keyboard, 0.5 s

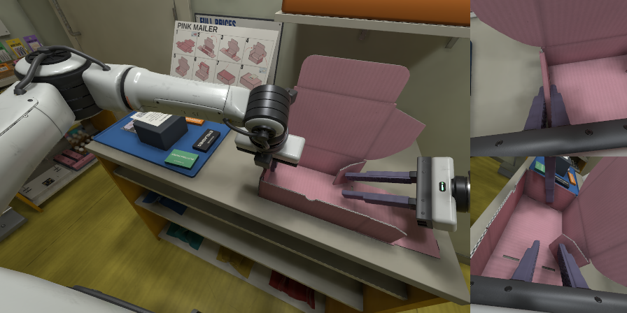R 279 375 275, -67 54 51, 38 -33 86, 37. L 94 382 346, 18 90 41, 91 0 -41, 9. Base. Head 16 45. Camera 1217, 0 71 71, 100 0 0

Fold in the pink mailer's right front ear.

R> d59 r10 s92 k2 l1 x37 L> x9
